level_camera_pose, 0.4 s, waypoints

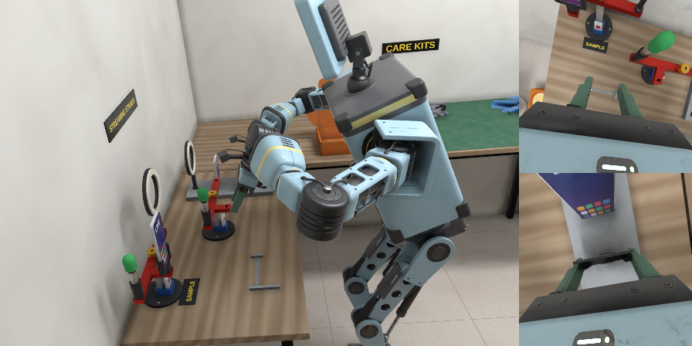R -148 840 1575, -43 90 0, 1 0 100, 79. L -124 637 1037, -45 89 0, 0 0 100, 46. Base. Camera 1703, -4 47 88, 100 9 0
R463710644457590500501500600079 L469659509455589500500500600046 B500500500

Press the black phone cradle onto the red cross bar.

R463703642457590500500500600070 L469659509454589500501500600046
